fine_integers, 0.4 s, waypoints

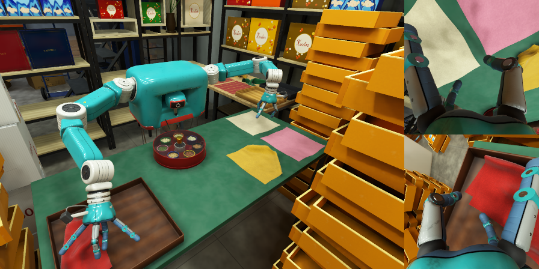R 672 -568 59, 61 -26 -75, -68 30 -66, 50, tips 0 -32 123, 96 0 108, 0 31 123, -96 0 108. L 431 390 130, -1 1 -100, 99 17 0, 61, tips 0 37 123, 97 0 108, 0 -37 123, -95 0 110. Base. Camera 1097 -560 648, -68 52 -52, 59 81 4
67227,-56774,5912,-14295,21914,-8247,5007,0,-3213,12323,9645,0,10826,0,3134,12331,-9640,0,10839,43077,38953,13004,-20191,-23956,-14,6053,0,3659,12335,9659,0,10807,0,-3734,12339,-9472,0,10992,0,0,0

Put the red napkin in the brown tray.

68031,-56879,3482,-14125,21681,-8498,5020,0,-3225,12317,9673,0,10800,0,3121,12335,-9648,0,10791,43066,38960,13006,-20190,-23956,-12,6005,0,3676,12337,9651,0,10815,0,-3700,12334,-9641,0,10820,16,0,2
